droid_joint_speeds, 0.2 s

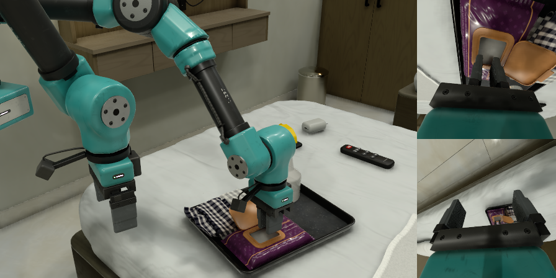R joints -21 60 111 -50 25 17, 573 0 734, 0 0 -100, -80 60 0, 94. L joints 8 81 62 -32 36 75, 766 283 563, 4 -3 -100, -84 54 -5, 18. Camera 999 -498 1170, -40 81 -44, 90 43 -2

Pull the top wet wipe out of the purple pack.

[0.00, 0.00, 0.00, 0.00, 0.00, 0.00, 0.00, 0.00, -0.01, 0.07, -0.05, -0.06, 0.06, 0.81]
